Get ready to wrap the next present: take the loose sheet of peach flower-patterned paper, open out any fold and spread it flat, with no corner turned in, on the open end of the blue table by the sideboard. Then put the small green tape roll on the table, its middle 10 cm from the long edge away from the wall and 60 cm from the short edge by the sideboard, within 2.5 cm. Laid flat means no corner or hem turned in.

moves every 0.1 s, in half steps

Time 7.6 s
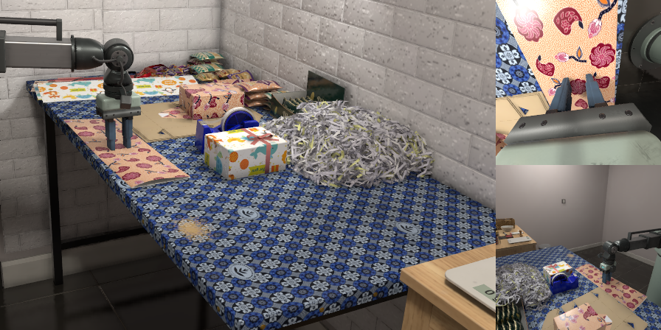C523 R432654632500600501414500450030e409595624

R548506406498504499500
R550504407
R550504407498504499500
R550506407
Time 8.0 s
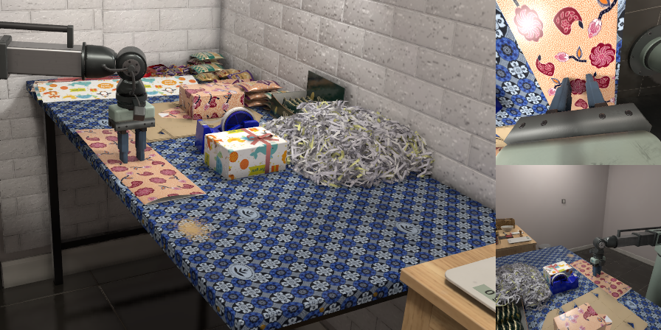C523 R444654610500600500412500452030e419595607

R548506408500502500500
R551506405
R551506405
R551506405
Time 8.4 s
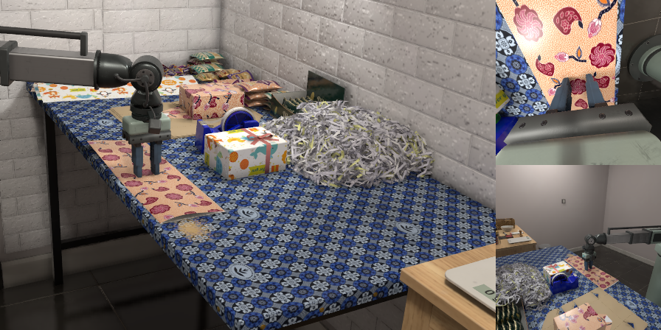C523 R455654591500600501412500453030e430596590

R551506408
R554506408
R553506409
R554506408
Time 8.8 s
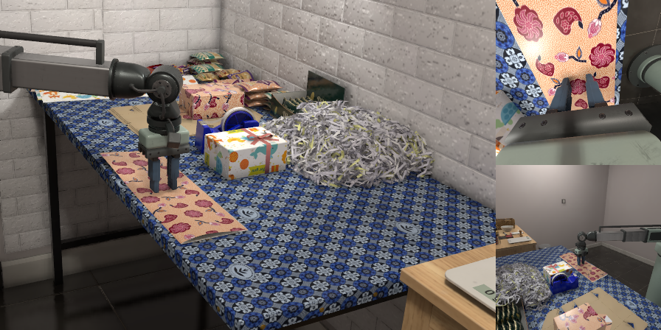C523 R466654572500600501412500453030e441596573

R556506409
R556506412
R556506412
R556506412
